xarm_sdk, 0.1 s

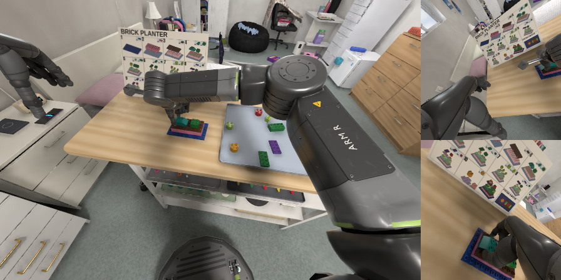R 618 21 51, 0 0 -100, 93 -36 0, 17, tips 15 24 124, 15 69 125, 6 45 63, -10 43 55, -22 42 50. L 498 261 261, 0 -1 -100, -100 0 0, 96, tips 15 12 123, 21 -106 124, 4 -106 125, -13 -107 122, -28 -104 102. Base. Head -11 40. Camera 166 -15 447, 62 -15 -77, -20 -98 4
right.set_servo_cartesian([617.5, 20.9, 51.4, -179.9, -0.2, 68.9])
right.set_gripper_position(154)
right.move_thumb(14.9, 24.5, 124.3)
right.move_index(14.5, 68.5, 125.2)
right.move_middle(6.4, 45.3, 62.7)
right.move_ring(-9.9, 43.4, 55.4)
right.move_little(-21.8, 41.6, 50.4)
left.set_servo_cartesian([498.0, 260.7, 260.8, 179.8, -0.4, -89.9])
left.set_gripper_position(850)
left.move_thumb(15.1, 12.0, 123.1)
left.move_index(21.1, -105.7, 124.2)
left.move_middle(4.0, -106.2, 125.3)
left.move_ring(-12.5, -106.9, 121.5)
left.move_little(-28.1, -104.4, 102.2)
base.move(0.0, 0.0, 0.0)
head.move(-11.5, 40.2)

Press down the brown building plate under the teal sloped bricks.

right.set_servo_cartesian([616.8, 20.5, 54.1, -180.0, -0.2, 68.9])
right.set_gripper_position(169)
right.move_thumb(14.9, 23.1, 124.2)
right.move_index(14.6, 69.7, 125.2)
right.move_middle(6.4, 45.4, 62.7)
right.move_ring(-10.0, 43.7, 55.2)
right.move_little(-21.4, 41.6, 50.4)
left.set_servo_cartesian([496.8, 260.5, 261.9, 179.9, -0.3, -89.9])
base.move(0.0, -0.1, 0.0)
head.move(-11.3, 40.1)
